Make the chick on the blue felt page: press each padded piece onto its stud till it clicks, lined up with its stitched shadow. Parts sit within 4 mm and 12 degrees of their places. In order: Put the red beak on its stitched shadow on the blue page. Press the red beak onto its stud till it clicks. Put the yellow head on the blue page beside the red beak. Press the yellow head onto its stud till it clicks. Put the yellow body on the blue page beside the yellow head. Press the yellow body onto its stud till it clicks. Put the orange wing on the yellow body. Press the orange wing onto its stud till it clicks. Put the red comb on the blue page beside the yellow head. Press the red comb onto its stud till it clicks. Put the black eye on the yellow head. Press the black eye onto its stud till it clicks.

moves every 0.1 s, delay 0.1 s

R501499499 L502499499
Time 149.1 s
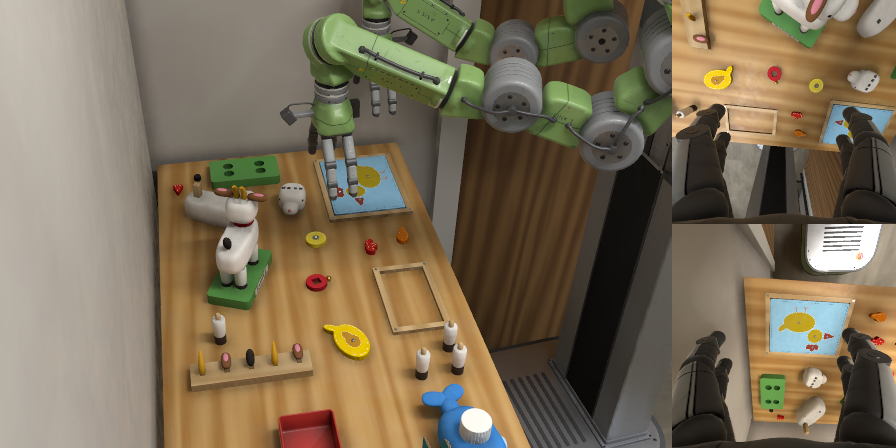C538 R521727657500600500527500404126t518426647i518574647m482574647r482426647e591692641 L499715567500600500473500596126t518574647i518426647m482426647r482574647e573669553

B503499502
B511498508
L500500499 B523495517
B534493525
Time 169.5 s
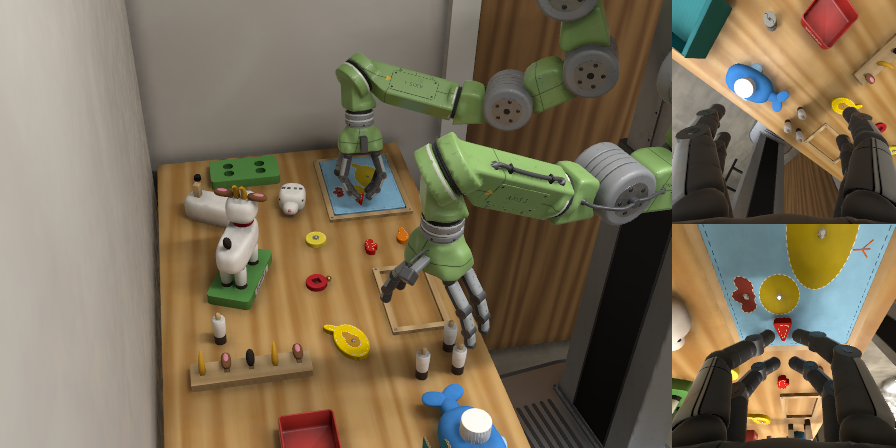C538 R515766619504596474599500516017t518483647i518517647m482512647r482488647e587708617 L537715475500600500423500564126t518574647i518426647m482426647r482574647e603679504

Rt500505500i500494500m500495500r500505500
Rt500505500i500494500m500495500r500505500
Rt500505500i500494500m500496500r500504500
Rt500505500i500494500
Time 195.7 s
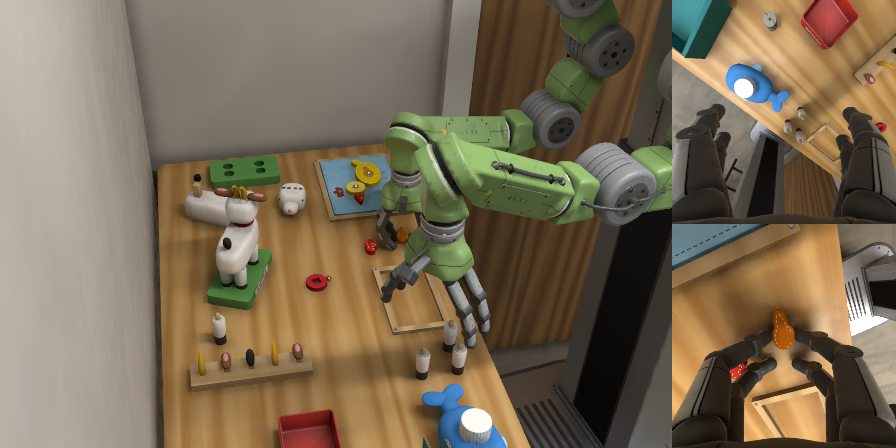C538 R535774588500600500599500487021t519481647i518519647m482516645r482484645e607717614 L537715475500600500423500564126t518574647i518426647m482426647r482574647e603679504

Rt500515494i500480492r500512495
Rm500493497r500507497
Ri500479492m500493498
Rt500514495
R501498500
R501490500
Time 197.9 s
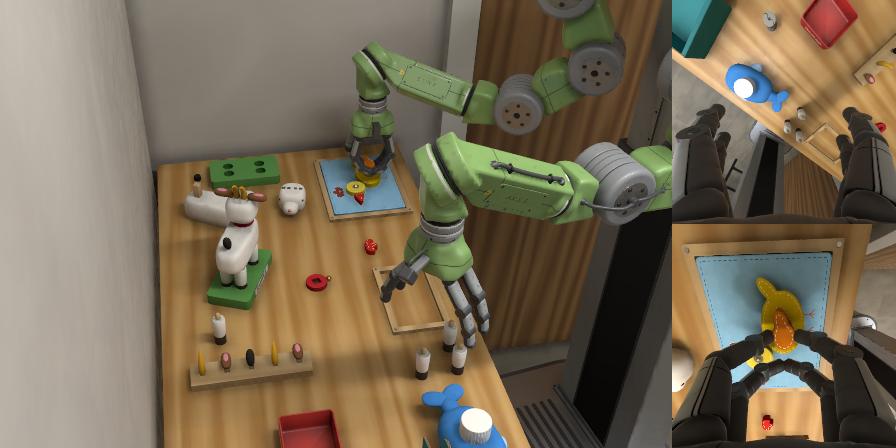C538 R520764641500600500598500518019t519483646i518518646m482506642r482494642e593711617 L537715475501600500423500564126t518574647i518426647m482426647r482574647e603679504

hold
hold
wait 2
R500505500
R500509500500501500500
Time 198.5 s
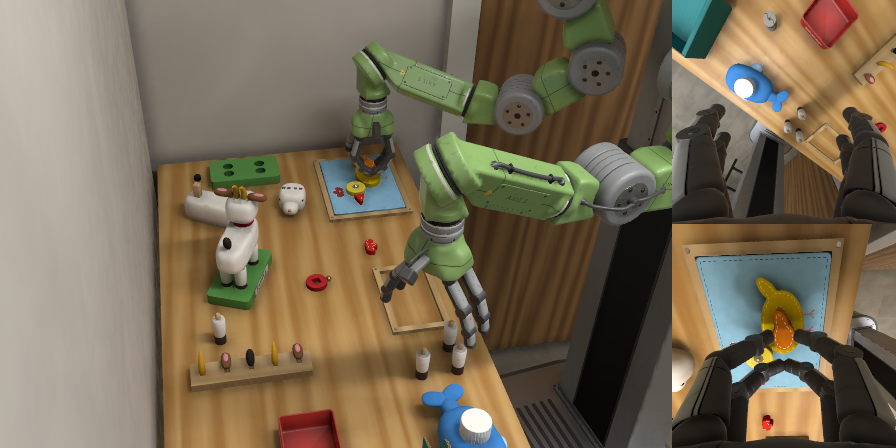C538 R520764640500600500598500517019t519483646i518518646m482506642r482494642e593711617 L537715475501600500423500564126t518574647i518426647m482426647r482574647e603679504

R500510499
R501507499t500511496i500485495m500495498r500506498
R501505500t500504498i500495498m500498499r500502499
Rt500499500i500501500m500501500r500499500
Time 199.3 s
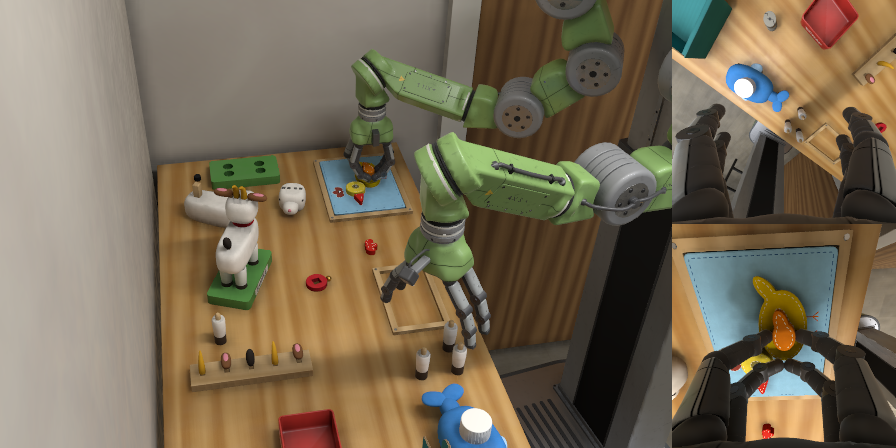C538 R520768640500600500599500517023t519480646i518520646m482507643r482492643e593712617 L537715475500600500423500564126t518574647i518426647m482426647r482574647e603679504

Rt500494500i500507500m500512502r500489502
Rt500494500i500507500m500512503r500489503
Rm500509503r500492503
R501493500i500503501r500495502
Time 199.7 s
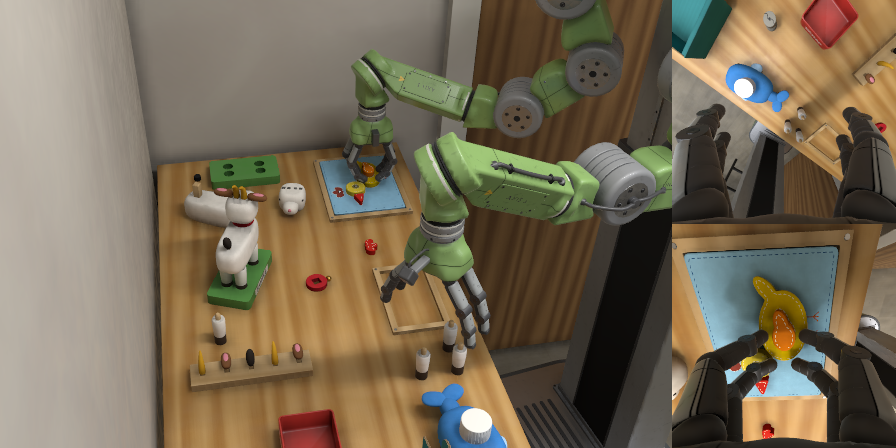C538 R520768640500600500599500517035t519475646i518525646m482518644r482482644e593712617 L537715475501600500423500564126t518574647i518426647m482426647r482574647e603679504

R501485500t500503500i500498500m500502501r500498501
R501485500t500504500i500496500m500496500r500504500
Rt500504500i500495500
R501498500t500504500i500496500m500495500r500504500
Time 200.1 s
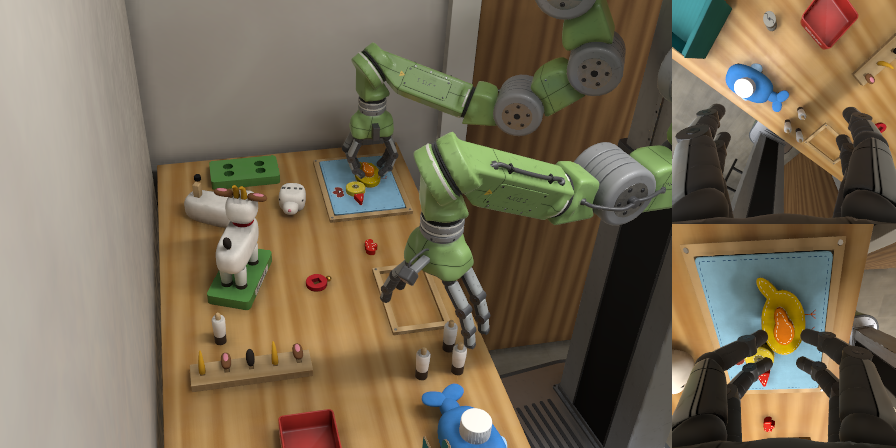C538 R520764640500600500599500517034t519476646i518526646m482522646r482478646e593711617 L537715475501600500423500564126t518574647i518426647m482426647r482574647e603679504

Rt500504500i500496500m500496500r500504500
Rt500504500i500495500m500496500r500504500
Rt500504500m500496500r500504500
Rt500504500i500496500m500496500r500504500
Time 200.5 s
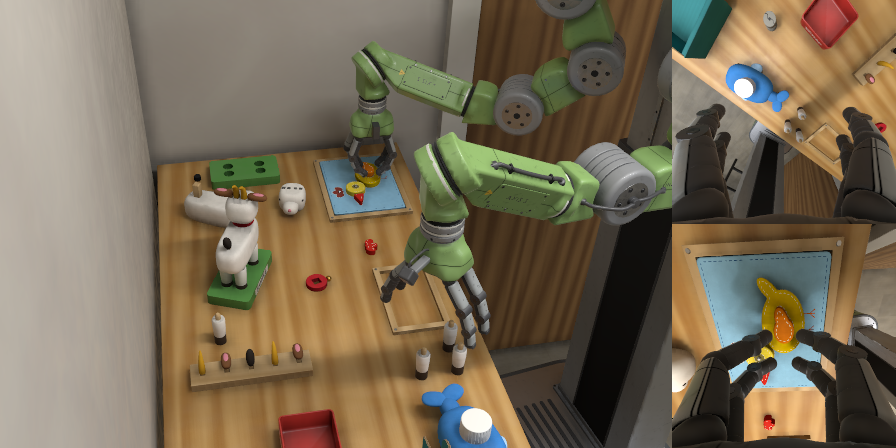C538 R520764640500600500599500517024t519481646i518521646m482516646r482484646e593711617 L537715475501600500423500564126t518574647i518426647m482426647r482574647e603679504

Rt500504500i500495500m500496500r500504500
R501501500t500504500m500496500r500504500
R501502500t500504500i500495500m500496500r500504500
R501504500t500504500i500495500m500496500r500504500
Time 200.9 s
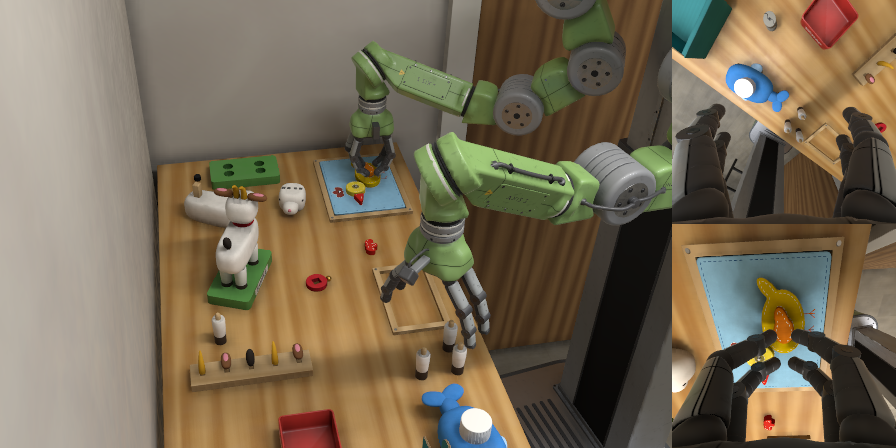C538 R520764640500600500599500517014t519486646i518515646m482512646r482488646e593711617 L537715475500600500423500564126t518574647i518426647m482426647r482574647e603679504

R501506500t500504500i500495500m500495500r500504500
R501508500t500504500i500495500m500495500r500504500
R502511500t500499500r500504500
R502514500i500497501
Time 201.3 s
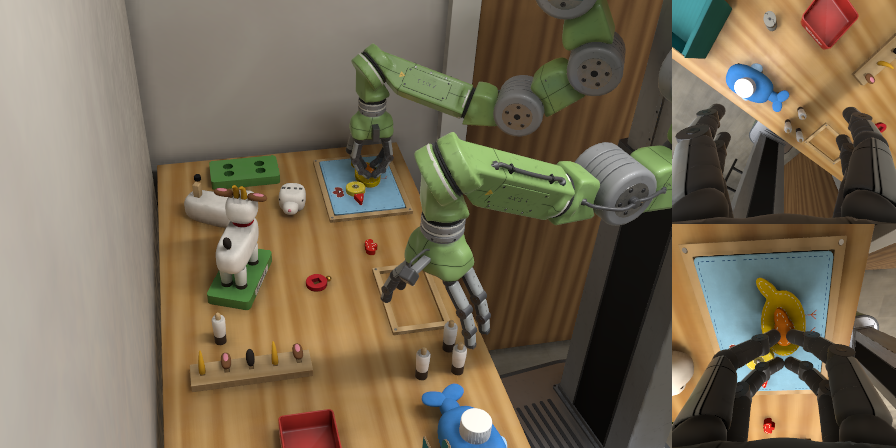C538 R520765640500600501599500516004t519489647i518510645m482507647r482492647e593711617 L537715475500600500423500564126t518574647i518426647m482426647r482574647e603679504

R503516500
R502515499i500499502
hold
Rt500499500
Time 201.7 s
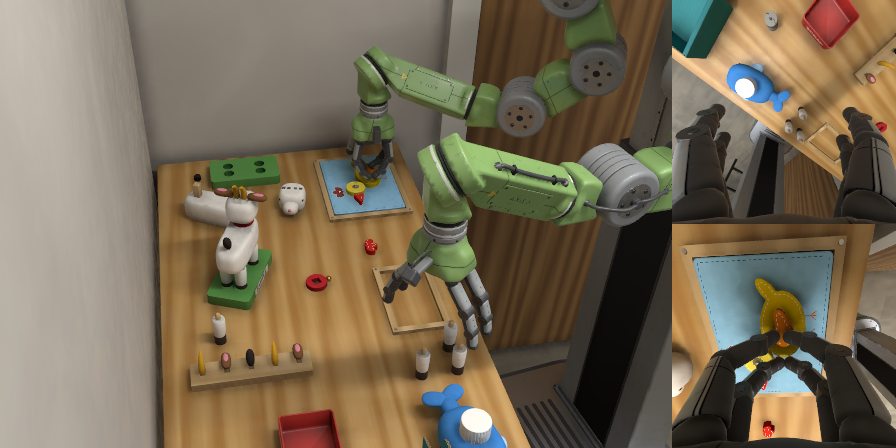C538 R520766640498600502599501516002t519488646i518507644m482507647r482493647e593712617 L538715474500600500423500564126t518574647i518426647m482426647r482574647e603679504

Rt500498501
Rt500499501i500506503m500505499r500495499
R501508500t500493501i500514503m500511499r500489499
R501501500t500486501i500522503m500516499r500484499
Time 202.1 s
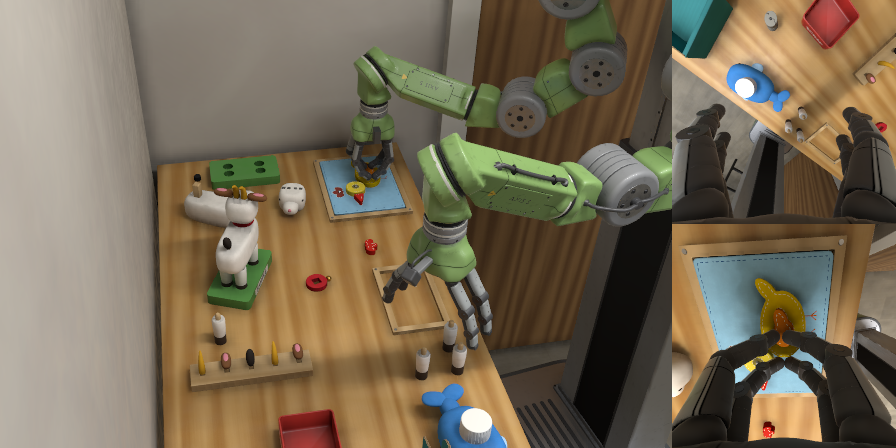C538 R520766640498600502599501516002t519489645i518506644m482509647r482491647e593712617 L538715474500600500423500564126t518574647i518426647m482426647r482574647e603679504

R501493500t500477501i500532503m500518500r500482500
R501485499t500480501i500536502m500517501r500483501
R503482488499491500500t500491500i500518500m500511500
R504485473499478500500t500499500i500501500m500506500r500494500
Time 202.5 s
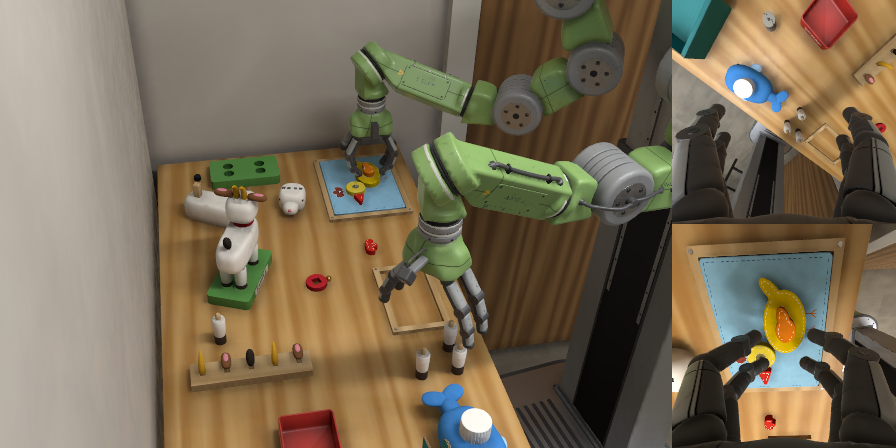C538 R519763640500600500598500518057t519466647i518539647m482529647r482471647e593711617 L537715475501600500423501564126t518574647i518426647m482426647r482574647e603679504

R504490461500469500500t500502500i500492500
R503495455500464500500
R503499453500462500500
R503501452499461500500
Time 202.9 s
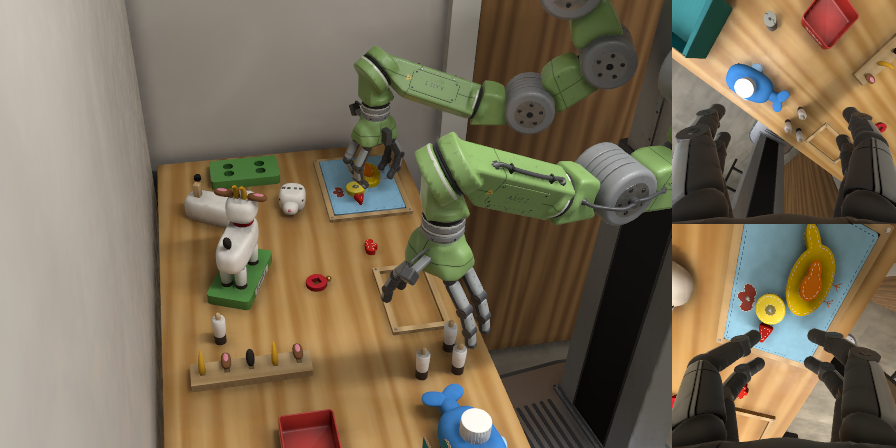C538 R521759623500600501580500559051t519467647i518534646m482532647r482468647e596708614 L537715475500600500423500564126t518574647i518426647m482426647r482574647e603679504

R503504452499461500500
R503505452499461500500
R504507453499462500500
R504508453499463500500
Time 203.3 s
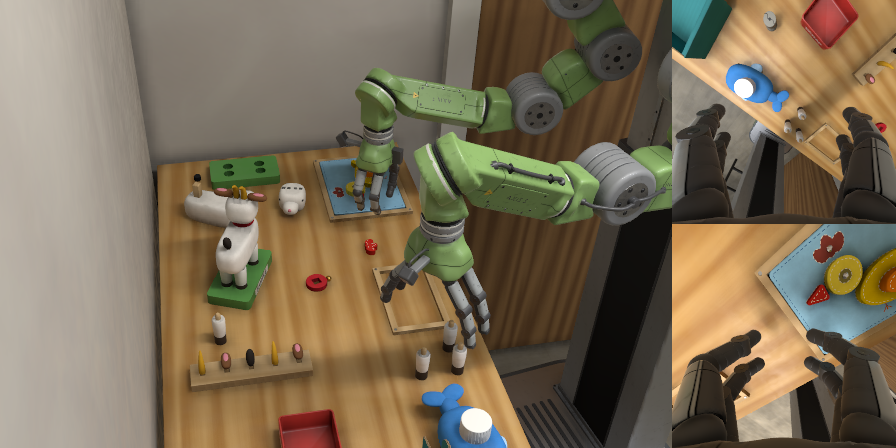C538 R522761603500600501536499593050t519467647i518533646m482532647r482468647e598707612 L537715475501600500423500564126t518574647i518426647m482426647r482574647e603679504

R503510458499466500500
R503512465499472500500
R502511477499481500500
R501509488499490500500
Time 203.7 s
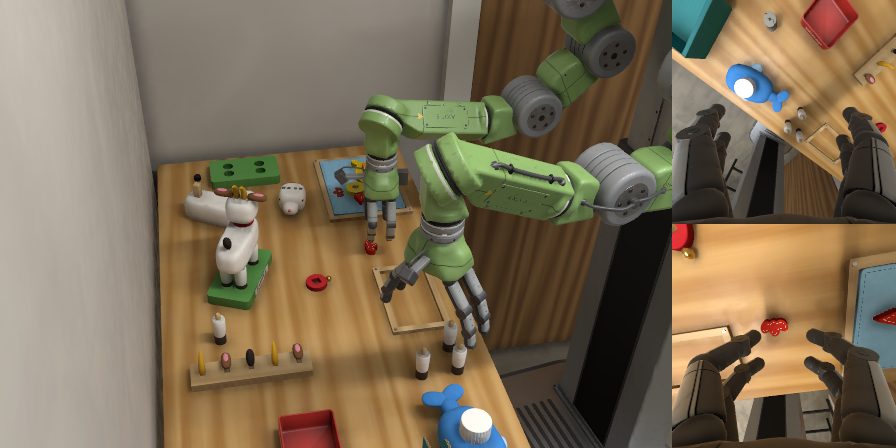C538 R523765587500600501491499600050t519467647i518533646m482532647r482468647e596708610 L537715474501600500423500564126t518574647i518426647m482426647r482574647e603679504

R501505495499496500500
hold
R501500501
hold
